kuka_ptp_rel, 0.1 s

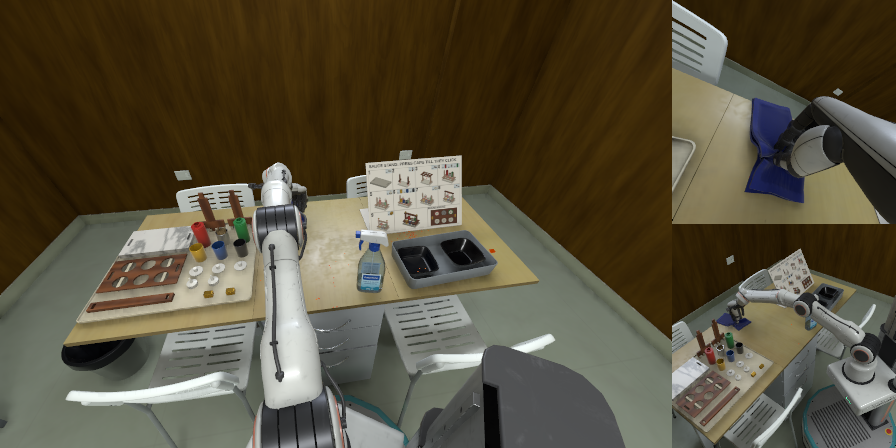R joints 56 64 45 -31 44 21, 520 -737 30, 0 1 -100, 23 -97 -1, 0, tips 21 54 177, 30 76 179, 6 75 178, -18 70 173, -39 73 155. Torso joints 426. Base. Head -68 39. Camera -27 74 754, 28 -72 -64, -93 -37 0

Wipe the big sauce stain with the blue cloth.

GRIP(0.0)
